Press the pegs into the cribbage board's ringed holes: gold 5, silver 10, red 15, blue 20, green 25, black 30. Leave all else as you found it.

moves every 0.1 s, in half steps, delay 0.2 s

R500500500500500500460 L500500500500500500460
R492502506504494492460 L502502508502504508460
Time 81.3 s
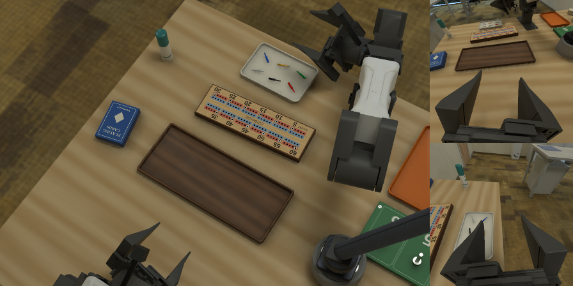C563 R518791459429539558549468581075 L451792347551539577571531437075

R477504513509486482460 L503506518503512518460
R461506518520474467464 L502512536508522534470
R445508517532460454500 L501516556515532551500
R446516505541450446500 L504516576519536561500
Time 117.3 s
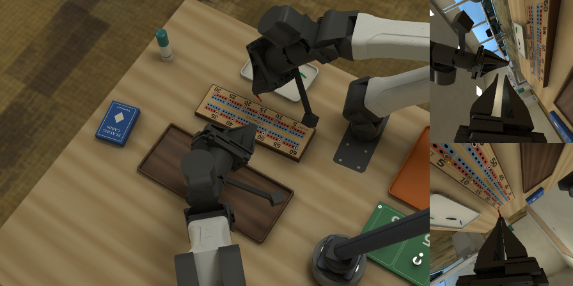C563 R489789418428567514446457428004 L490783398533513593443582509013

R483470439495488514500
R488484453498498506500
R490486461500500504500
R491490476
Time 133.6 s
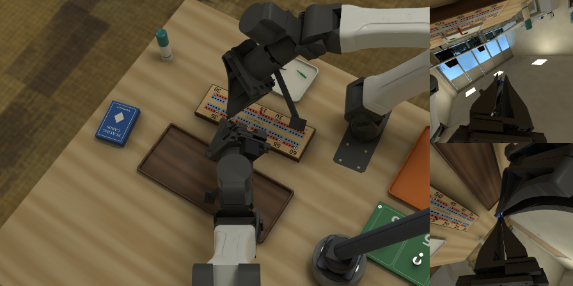C563 R479778401425564483457433440004 L478778401506507600419442509013

R510510543512492493500
R507542550533480480500
R505568548548470466500
R510576547552464461500
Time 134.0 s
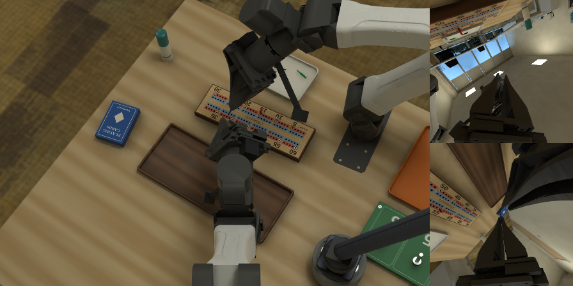C563 R480781408430570485457442431004 L478778401506507600419442509013

R514570545550458461500
R516564547548454458500
R516560543542458462500
R514558539532466472500
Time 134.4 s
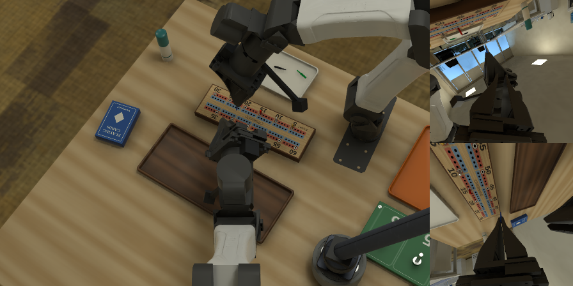C563 R482796418455589497469482407004 L478778401506507600419442509013

R512552531519478481500
R509546519507488490500
R505534510
R504518506
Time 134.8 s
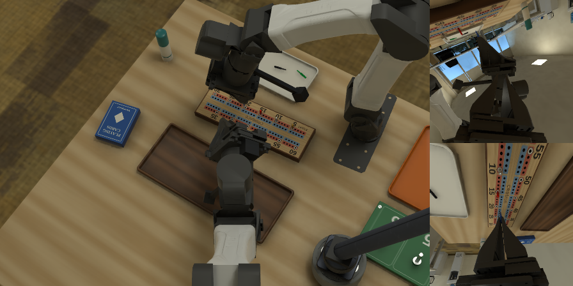C563 R484806424468595504485499401004 L478778401506507600419442509013

hold
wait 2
R500504502
R498508504
R498512504
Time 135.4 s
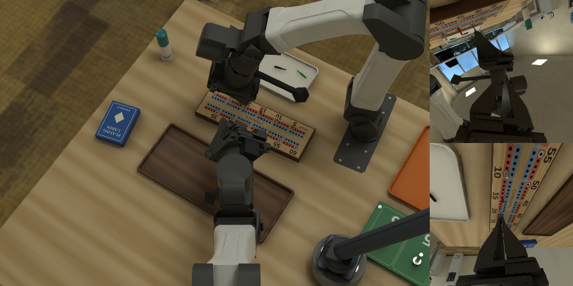C563 R485808425468595504485499401004 L478778401506507600419442509013

R498514500
R500510500
R500506500
hold
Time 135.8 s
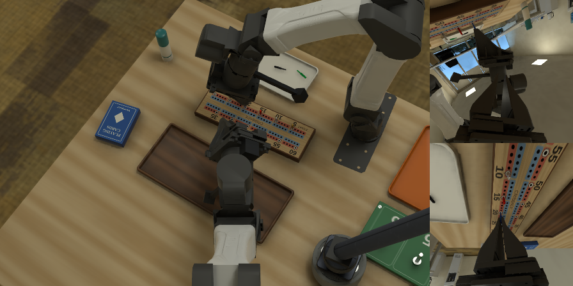C563 R485809425468595504485500401004 L478778401506507600419442509013

hold
R500510500
R500518500
R500522500
R500522500
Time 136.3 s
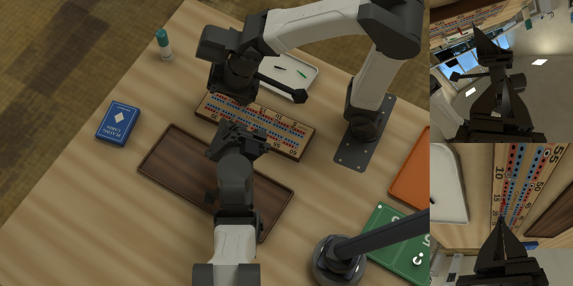C563 R485810425468595504485500401004 L478778401506507600419442509013

hold
hold
R500512500500500500510
hold
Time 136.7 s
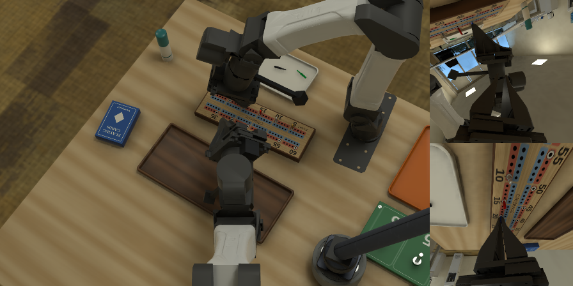C563 R485812425468595504485500401004 L478778401506507600419442509013

hold
hold
R500504500 L500492504504502502500
R498484500 L493484520509512513500
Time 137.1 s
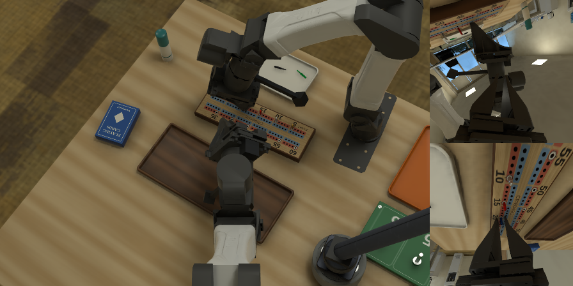C563 R485812425468595505485500401014 L478778401506507600419442509013

R502464504498504498500 L486474537517522527500
R521460527496518494500 L473464551530532546500
R547472551495532488500 L469454554539538560500
R577496566493546480500 L468456542544538568500
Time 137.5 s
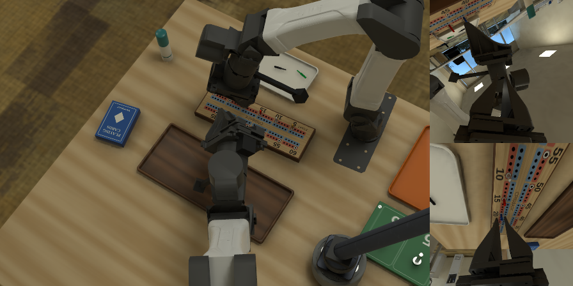C563 R486808427471595505480499402014 L475774407519497598432428511013

R595512567489552475500 L467460526550538575500
R605518558485556475500 L464474508552536577500
R608518546483558475500 L462486498550532573500
R593514525483548479500 L471498488541524560500
